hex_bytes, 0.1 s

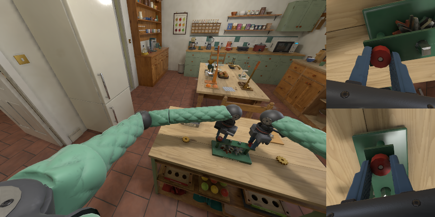R 537 575 420, 0 100 0, -21 0 -98, 28. L 369 577 472, 0 100 0, 75 1 -66, 28. Base. Camera 1499, 0 58 81, 100 1 0

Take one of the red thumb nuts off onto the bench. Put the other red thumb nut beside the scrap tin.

7F57FF8007FE7FF570FFF8027FD7F18007FF58FFFF800800800
